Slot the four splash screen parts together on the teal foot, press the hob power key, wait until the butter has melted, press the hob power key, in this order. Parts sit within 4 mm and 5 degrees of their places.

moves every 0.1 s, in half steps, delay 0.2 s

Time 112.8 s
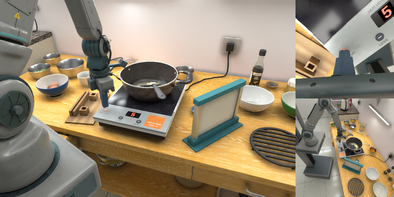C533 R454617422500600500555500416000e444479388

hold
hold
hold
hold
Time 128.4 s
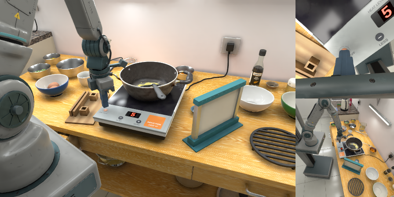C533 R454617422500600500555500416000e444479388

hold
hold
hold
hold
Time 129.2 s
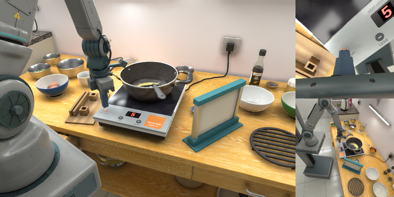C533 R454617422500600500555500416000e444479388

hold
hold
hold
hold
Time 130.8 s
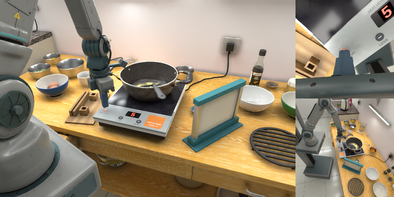C533 R454617422500600500555500416000e444479388

hold
hold
hold
hold
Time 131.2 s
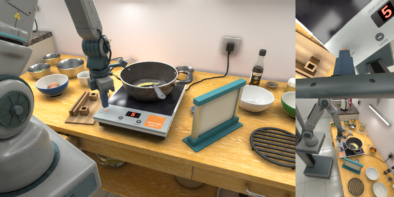C533 R454617422500600500555500416000e444479388

hold
hold
hold
hold
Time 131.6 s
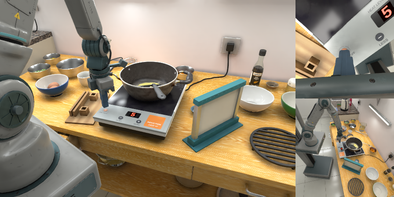C533 R454617422500600500555500416000e444479388

hold
hold
hold
hold
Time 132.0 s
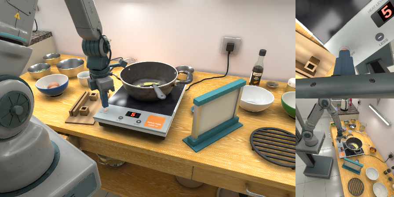C533 R454617422500600500555500416000e444479388

hold
hold
hold
hold
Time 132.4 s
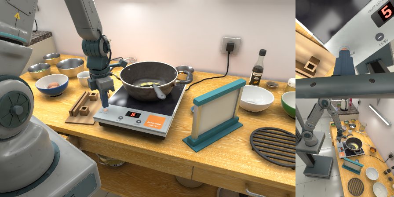C533 R454617422500600500555500416000e444479388

hold
hold
hold
hold
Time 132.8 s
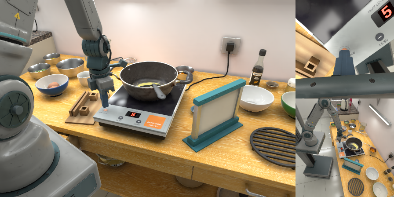C533 R454617422500600500555500416000e444479388

hold
hold
hold
hold
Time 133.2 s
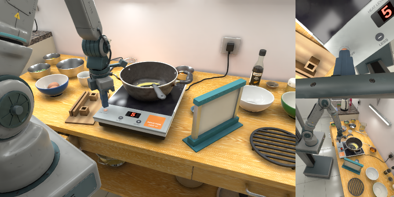C533 R454617422500600500555500416000e444479388

hold
hold
hold
hold
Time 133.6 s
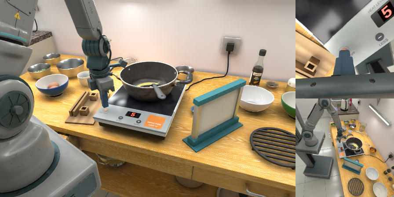C533 R454617422500600500555500416000e444479388

hold
hold
hold
hold
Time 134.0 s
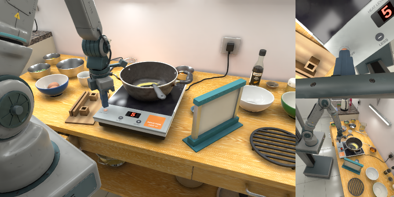C533 R454617422500600500555500416000e444479388

hold
hold
R500510500
R500518498
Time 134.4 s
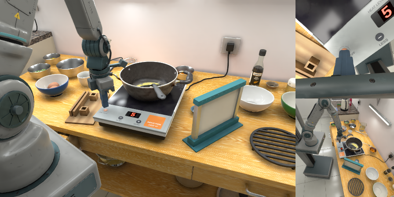C533 R454617422500600500555500416000e444479388

R500520500
R500514500
R500510500
R500506500
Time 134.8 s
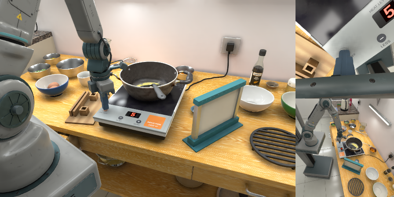C533 R454620422500600500555500416000e444481391

R500504500
hold
R500498500
R500490500
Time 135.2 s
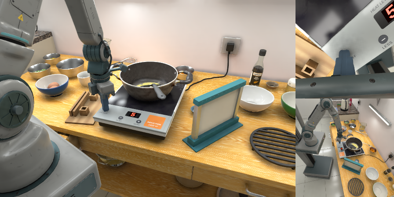C533 R454622422500600500555500416000e445482392

hold
hold
hold
R500484500500500500540
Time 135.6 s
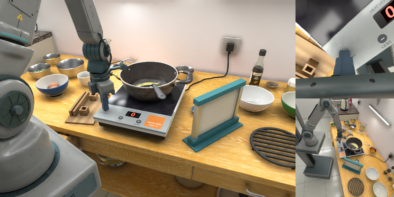C533 R454620422500600500555500416000e444481391

R500464500500500500540
R500444500500500500540
R500436500500500500523
R500438500
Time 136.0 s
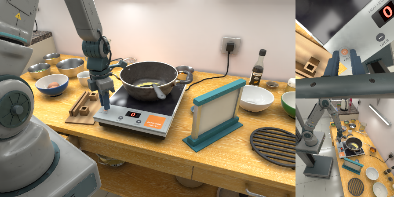C533 R454617422500600500555500416037e443479388

R498448500
R500464502
R500480502
R500492500
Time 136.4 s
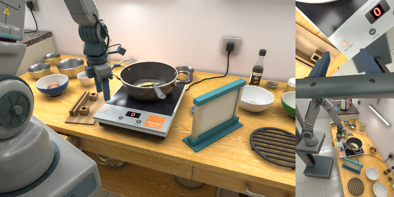C533 R454604421500600500555500416060e440472378

R500498500
hold
hold
hold
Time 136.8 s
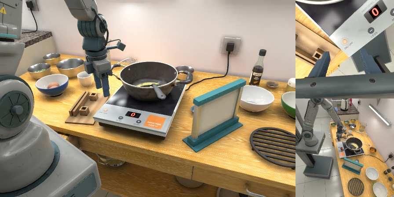C533 R454602422500600500555500416060e439471376

hold
hold
hold
hold
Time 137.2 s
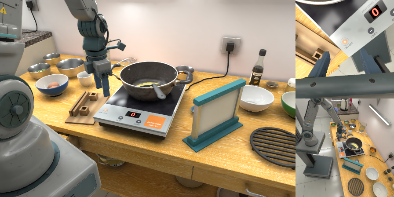C533 R454602422500600500555500416060e439471376

hold
hold
hold
hold
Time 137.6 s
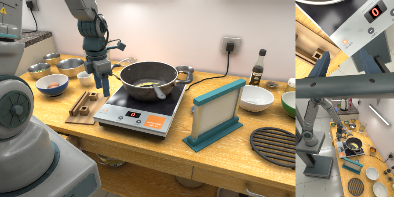C533 R454602422500600500555500416060e439471376

hold
hold
hold
hold
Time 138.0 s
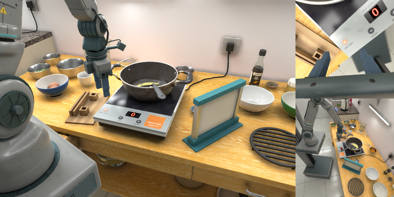C533 R454602422500600500555500416060e439471376

done
